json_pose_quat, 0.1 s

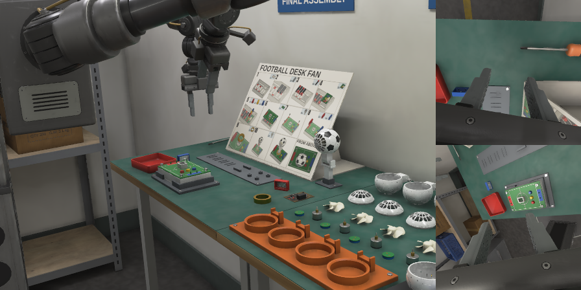R 421 -79 281, 0 54 -84, 1 -84 -54, 50. L 539 314 126, -1 0 -100, 100 -6 -1, 50. Base. Camera -32 -1339 469, 34 91 -25, 93 -37 -6
{"right": {"position": [0.421, -0.079, 0.281], "rotation": [0.283, -0.959, -0.006, -0.001], "gripper": 0.050}, "left": {"position": [0.539, 0.314, 0.126], "rotation": [0.001, -0.729, -0.684, 0.003], "gripper": 0.050}, "base": [0.000, 0.000, 0.000]}

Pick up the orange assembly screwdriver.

{"right": {"position": [0.421, -0.089, 0.311], "rotation": [0.314, -0.949, -0.002, -0.001]}, "left": {"position": [0.566, 0.323, 0.119], "rotation": [0.003, -0.592, -0.806, -0.001]}}
